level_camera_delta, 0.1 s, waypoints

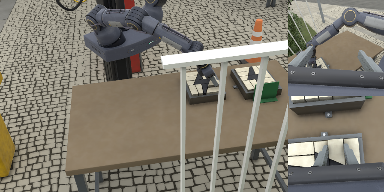R 293 979 1357, 47 88 7, 13 0 -99, 37. L 128 619 1676, -38 28 -88, -87 22 44, 110. Base. Camera 1052, -4 61 79, 100 7 0

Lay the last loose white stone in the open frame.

R500504500499501500464 L500500500500500500500 B500500500
